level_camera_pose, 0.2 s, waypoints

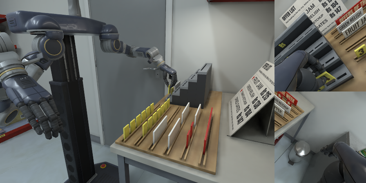R -258 203 384, 0 100 0, 88 0 -47, 96, tips 15 -12 123, 21 106 124, 4 106 125, -13 107 122, -28 104 102. L 200 265 980, 6 100 -3, -88 7 48, 2, tips 15 -38 124, 24 -54 125, 6 -55 125, -10 -42 57, -21 -41 52. Base. Camera 378, -1 29 96, 100 3 0
R435551346500600500588500453096t500500500i500500500m500500500r500500500l500500500 L550566495506600497412507548002t500500500i500500500m500500500r500500500l500500500 B500500500

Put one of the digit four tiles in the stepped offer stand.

R436551346500600500588500453096 L552569497506600497412507548000t502489496i499505498m500504498l500500499
